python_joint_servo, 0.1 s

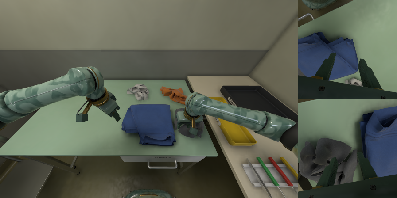R joints 64 45 -75 114 95 -107 96, 431 -192 884, 10 1 -100, -7 100 0, 44. L joints 79 46 -71 125 116 -117 79, 414 163 1008, 13 -9 -99, 58 82 1, 51. Torso joints 342. Base. Head 0 45. Camera 146 0 1380, 71 0 -71, 0 -100 0
right.servo_j([1.121, 0.794, -1.313, 1.995, 1.657, -1.865, 1.672])
right.gripper.move(0.044)
left.servo_j([1.373, 0.805, -1.233, 2.180, 2.033, -2.048, 1.383])
left.gripper.move(0.051)
torso.move(0.342)
base.move(0.000, 0.000, 0.000)
head.move(0.000, 0.785)

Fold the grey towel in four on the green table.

right.servo_j([1.064, 0.781, -1.319, 1.961, 1.567, -1.810, 1.642])
